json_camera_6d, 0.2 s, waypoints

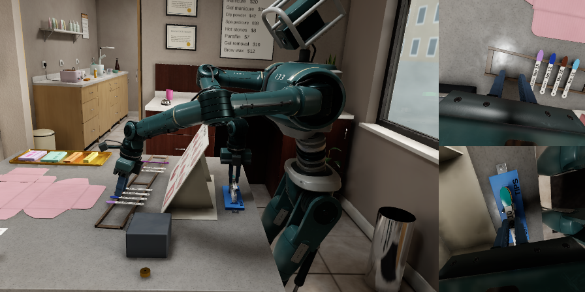R 55 127 1261, -5 93 37, 100 3 6, 12. L -319 143 1072, -32 91 28, 6 -28 96, 28. Base. Camera 547, 5 -96 -28
{"right": {"position": [0.055, 0.127, 1.261], "rotation": [-0.042, -0.374, 0.926, 0.998, 0.030, 0.057], "gripper": 0.012}, "left": {"position": [-0.319, 0.143, 1.072], "rotation": [-0.946, -0.322, -0.038, 0.055, -0.276, 0.960], "gripper": 0.028}, "base": [0.000, 0.000, 0.000]}

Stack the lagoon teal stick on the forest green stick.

{"right": {"position": [0.055, 0.138, 1.264], "rotation": [-0.041, -0.374, 0.926, 0.998, 0.030, 0.057], "gripper": 0.000}, "left": {"position": [-0.319, 0.143, 1.072], "rotation": [-0.946, -0.322, -0.038, 0.055, -0.276, 0.960], "gripper": 0.028}, "base": [0.000, 0.000, 0.000]}
